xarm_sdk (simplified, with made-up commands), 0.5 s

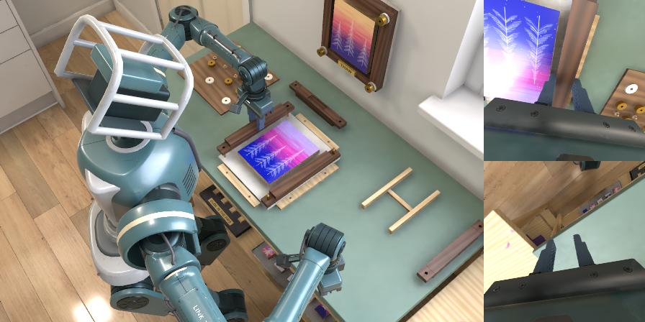R 366 -328 123, -1 1 -100, -2 100 1, 33. L 358 222 76, -1 0 -100, -40 92 0, 29. Base. Camera 158 -764 1261, 8 58 -81, 97 -24 -7
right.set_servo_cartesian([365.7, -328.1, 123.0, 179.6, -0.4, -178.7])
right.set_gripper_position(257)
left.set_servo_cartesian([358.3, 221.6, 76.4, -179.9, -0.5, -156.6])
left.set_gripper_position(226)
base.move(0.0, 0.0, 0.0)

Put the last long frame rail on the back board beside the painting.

right.set_servo_cartesian([365.7, -328.0, 123.0, 179.6, -0.4, -178.7])
left.set_servo_cartesian([357.9, 221.2, 71.2, -179.9, -0.5, -156.5])
left.set_gripper_position(154)
base.move(0.1, -0.1, 0.0)
